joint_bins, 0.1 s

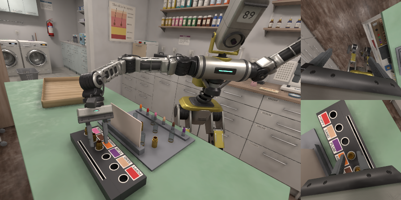R joints 68 85 -72 70 -73 67 -45, 444 -576 57, 38 18 -91, 43 -90 0, 36. L joints -17 136 46 110 138 -92 46, 337 222 305, 0 0 -100, 0 -100 0, 110. Torso joints 326. Base. Camera 884 -457 398, -92 9 -37, 6 99 9

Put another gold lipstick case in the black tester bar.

135 129 134 131 123 139 133 84 128 128 128 128 128 128 128 255 128 128 128 128
